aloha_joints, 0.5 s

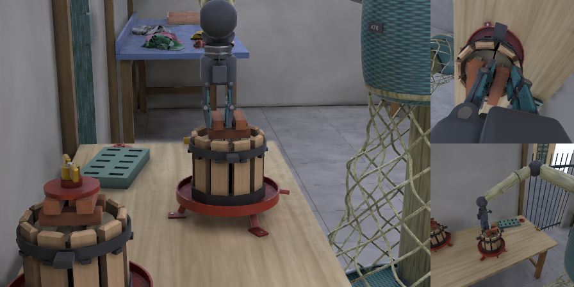R joints 110 6 56 85 -64 -62 -1, 771 139 984, 0 1 -100, 92 -38 0, 34. Torso joints 719. Base. Camera 1421 1436 1363, -42 -86 -29, -90 44 0
[1.919, 0.104, 0.976, 1.481, -1.126, -1.079, -0.020, 0.31, 0.719, 0.000, 0.000, 0.000]

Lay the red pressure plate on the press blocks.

[1.999, 0.139, 1.024, 1.496, -1.068, -1.161, -0.048, 0.33, 0.719, 0.000, 0.000, 0.000]
